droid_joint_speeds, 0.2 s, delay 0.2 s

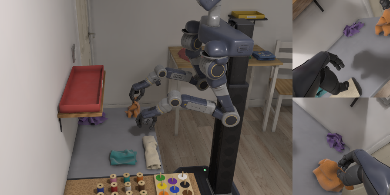R joints -31 -16 21 122 -2 -58 10, 420 -169 86, 22 1 -98, 97 6 22, 0, tips 17 45 121, 24 59 125, 5 57 125, -10 43 56, -22 42 51. L joints 8 -19 -15 124 4 -59 -12, 385 123 78, 17 -4 -98, -95 26 -18, 40, tips 15 -20 124, 24 -74 125, 6 -74 125, -10 -40 66, -22 -39 60. Torso joints 580. Base. Camera 524 1514 942, -9 -89 -44, -100 10 0

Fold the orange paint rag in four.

[0.11, -0.39, -0.29, -0.02, -0.34, 0.50, 0.36, 1.00, 0.000, 0.000, 0.000, 0.000, 0.000, 0.000, 0.000, 0.000, 0.000, 0.000, 0.000, 0.000, 0.000, 0.000, 0.000, 0.00, 0.00, 0.00, 0.00, 0.00, 0.00, 0.00, 0.58, 0.000, 0.000, 0.000, 0.000, 0.000, 0.000, 0.000, 0.000, 0.000, 0.000, 0.000, 0.000, 0.000, 0.000, 0.000, 0.000, 0.000, 0.000, 0.00]
